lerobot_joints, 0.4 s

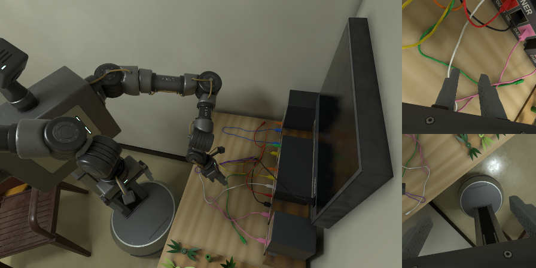R joints 147 -12 -131 96 -28 50 -155, 455 40 468, 0 0 -100, 1 -100 0, 110. L joints 65 50 -90 112 -66 -53 22, 524 342 121, 51 15 -85, 76 -54 36, 28. Torso joints 856. Base. Camera 835 32 1084, -47 37 -80, 74 66 -13
{"right_j1.pos": 146.5, "right_j2.pos": -11.8, "right_j3.pos": -131.0, "right_j4.pos": 95.7, "right_j5.pos": -28.2, "right_j6.pos": 49.8, "right_j7.pos": -154.9, "right_grip.pos": 100, "left_j1.pos": 64.9, "left_j2.pos": 49.7, "left_j3.pos": -90.2, "left_j4.pos": 112.0, "left_j5.pos": -66.0, "left_j6.pos": -52.8, "left_j7.pos": 21.9, "left_grip.pos": 25, "t1.pos": 855.6, "forward.pos": 0.0, "left.pos": 0.0, "turn_left.pos": 0.0}

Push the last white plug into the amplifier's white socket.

{"right_j1.pos": 146.5, "right_j2.pos": -11.8, "right_j3.pos": -131.0, "right_j4.pos": 95.8, "right_j5.pos": -28.2, "right_j6.pos": 49.7, "right_j7.pos": -154.9, "right_grip.pos": 100, "left_j1.pos": 71.8, "left_j2.pos": 57.6, "left_j3.pos": -106.6, "left_j4.pos": 119.2, "left_j5.pos": -69.3, "left_j6.pos": -39.1, "left_j7.pos": 56.1, "left_grip.pos": 25, "t1.pos": 856.1, "forward.pos": 0.2, "left.pos": 0.0, "turn_left.pos": 0.0}
